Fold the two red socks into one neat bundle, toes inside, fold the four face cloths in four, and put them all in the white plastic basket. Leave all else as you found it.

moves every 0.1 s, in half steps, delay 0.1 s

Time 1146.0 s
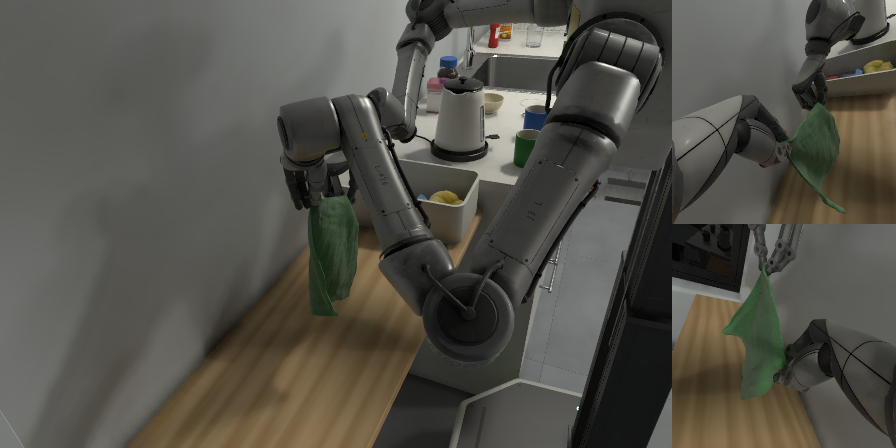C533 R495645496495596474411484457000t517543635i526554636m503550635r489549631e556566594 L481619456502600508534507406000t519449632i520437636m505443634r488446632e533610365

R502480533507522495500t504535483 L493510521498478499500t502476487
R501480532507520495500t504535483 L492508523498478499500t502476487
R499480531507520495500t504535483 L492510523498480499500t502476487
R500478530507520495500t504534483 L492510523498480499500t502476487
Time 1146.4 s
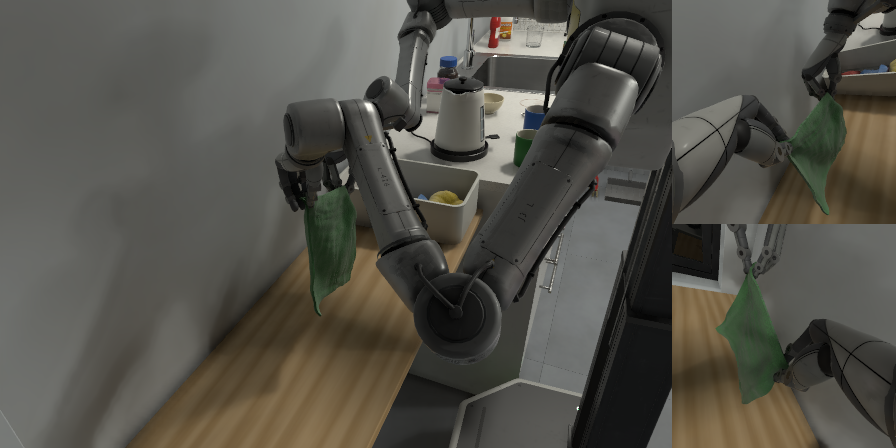C533 R494641503496598480405490471000t517544635i526555636m503550635r489549631e556559595 L479621460503600508548505412000t519449632i520437636m505443634r488446632e531613370

R501480528507520495500t504534483 L493510521498480499500t502476487
R501480528506520497500t504534483e493468496 L494510519498480499500t502476487
R501480528506520497500t504534483 L496510520498480499500t502476487
R503480527505518496500t504534483 L496510520498482499500t502476487
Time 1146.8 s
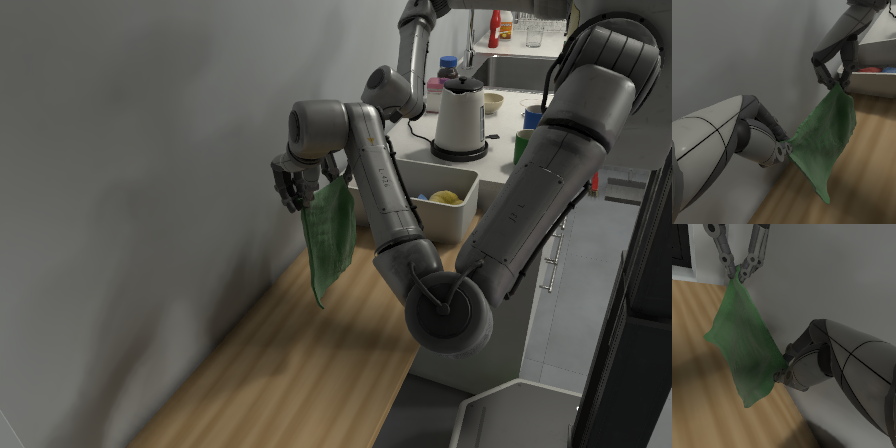C533 R494638509496599484402493483000t517544635i526555636m503550635r489549631e556554595 L477624464503600507559504419000t519449632i520437636m505443634r488446632e530616374

R503480524505518496500t504534483 L496510520498482499500t502476487
R503482524505518496500t504534483 L497510519498484499500t502476487
R504482523505516496500t504534483 L498510517499484497500t502476487
R503482520505514496500t504534482 L499510513499484497500t502476487
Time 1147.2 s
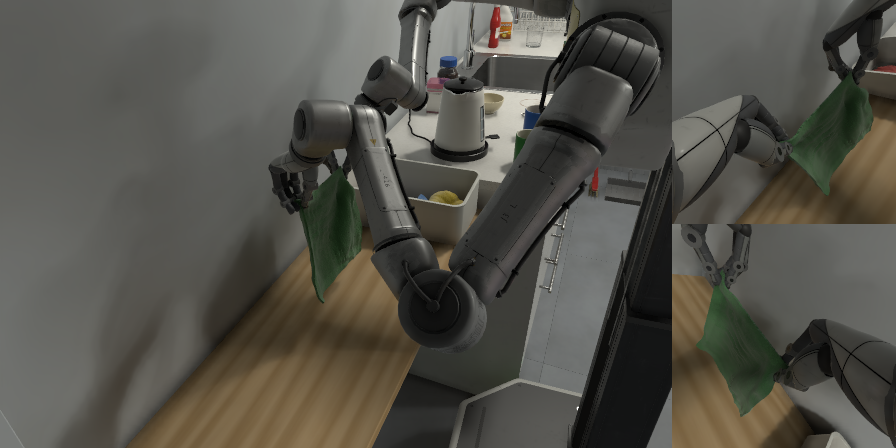C533 R494634514498599488400497497000t517544635i526555636m503550635r489549631e556548595 L475627468504600506570502428000t519449632i520437636m505443634r488446632e529620380

R504484518506514497500t504534482 L499510513500486500500t502476487
R505484516504512497500t504534482 L499508513500488500500t502476487
R504486514504510497500t504534483e497476494 L499506511498490499500t502476487
R502490513504508497500t504534483 L500504509498492499500t502476487
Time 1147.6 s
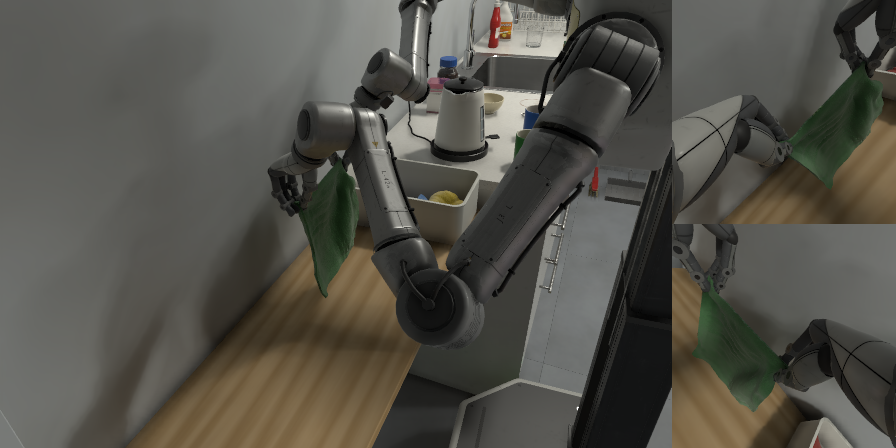C533 R494631518499600491400499506000t517544634i526555636m503550635r489549631e556543594 L475629471505600507576501435000t519449632i520437636m505443634r488446632e529622384

Rt504534483 Lt502476487
R504498502500502500500t504534483 Lt502476487
Rt504534483 Lt502476487
Rt504534483 Lt502476487
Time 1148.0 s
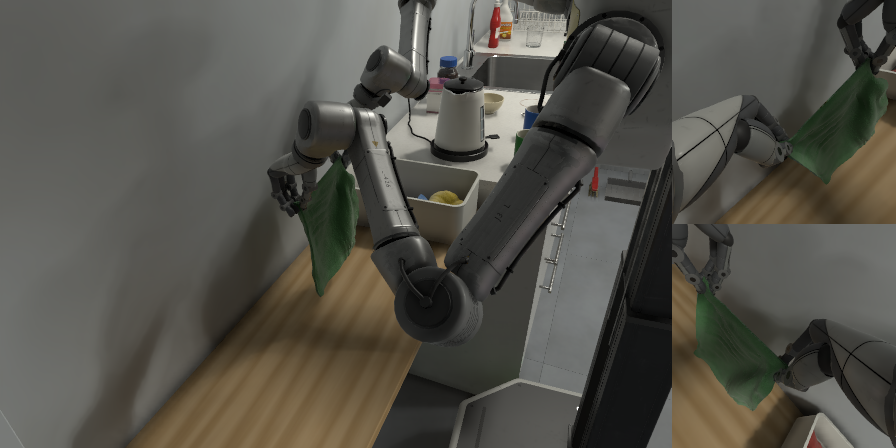C533 R494630518499600492400500508000t517544635i526555636m503550635r489549631e556542594 L475629472505600507577500436000t519449632i520437636m505443634r488446632e529622385

Rt504534483 Lt502476487
Rt504534483 Lt502476487
Rt504534483 Lt502476487
Rt504534483 Lt502476487
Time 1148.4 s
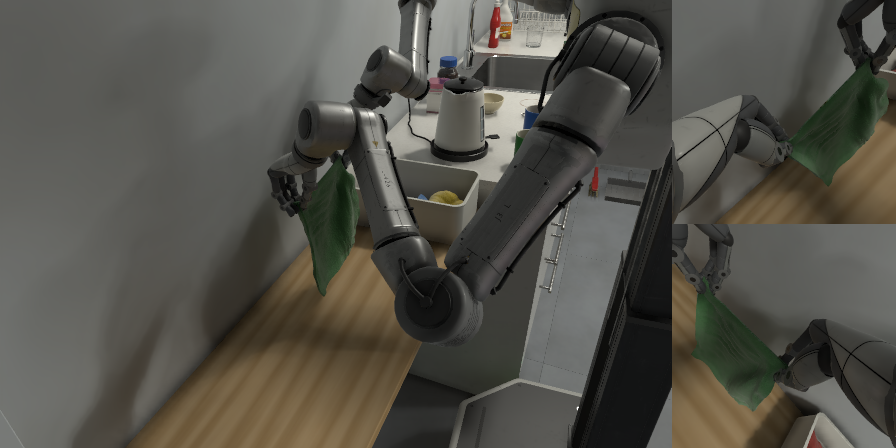C533 R494630518499600492400500508000t517544635i526555636m503550635r489549631e556542594 L475629472505600507577500436000t519449632i520437636m505443634r488446632e529622385

Rt504534483 Lt502476487
Rt504534483 Lt502476487
Rt504534483 Lt502476487
Rt504534483 Lt502476487
